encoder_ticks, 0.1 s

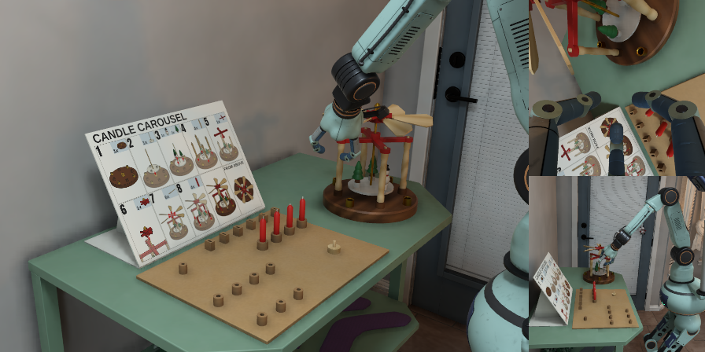R joints 0 9 125 -75 29 -47, 472 -122 1029, 43 -48 -77, -22 77 -60, 43, tips 0 -30 146, 25 15 146, -26 14 147. Torso joints 277. Base. Camera -200 1002 1436, 58 -74 -35, -79 -62 2
2053,2152,3470,1200,2381,1512,43,0,-30,146,25,15,146,-26,14,147,277,0,0,2048

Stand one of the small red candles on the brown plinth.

2115,2147,3482,1305,2222,1499,44,0,-31,147,25,15,146,-26,15,147,277,0,0,2048
